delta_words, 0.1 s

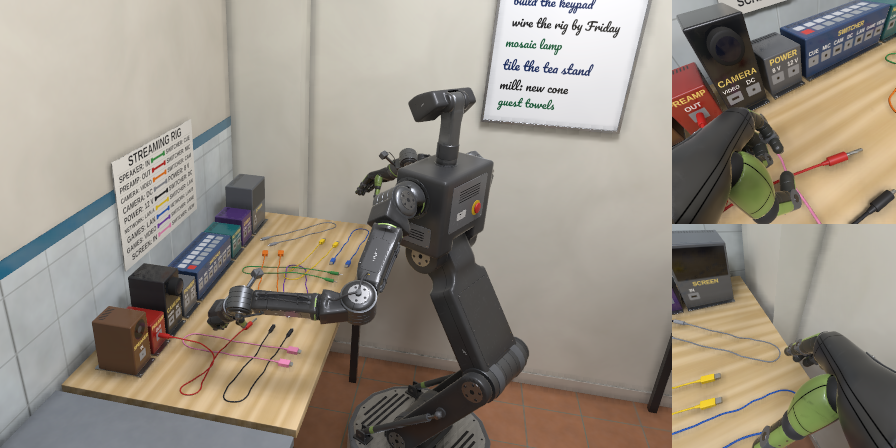R 151 847 2108, -40 88 -26, -51 2 86, 96, tips 15 -12 123, 21 106 124, 4 106 125, -13 107 122, -28 104 102. L -254 961 1396, 21 88 42, 89 1 -46, 12, tips 17 -28 106, 17 -66 108, 7 -43 74, -10 -40 66, -21 -39 60. Base. Camera 1826, 2 42 91, 100 -4 0

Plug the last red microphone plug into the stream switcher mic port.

R left 1 near 1t500500500r500500500l500500500 L left 1 down 1 near 1 tipaway 0 open 1t500500500i500499500m500500500r500500500l500499500 B500498500
